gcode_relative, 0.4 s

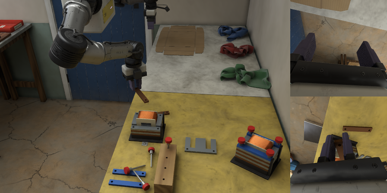R 270 -343 140, 2 -2 -100, 85 52 1, 19. L 263 364 179, 0 0 -100, 0 -100 0, 94. Base. Camera 488 -1437 793, -13 83 -54, 99 13 -4

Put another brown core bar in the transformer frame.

T1 G91 G1 X1.0 Y-87.1 Z6.5 A0.1 B0.3 C19.6 S0.4
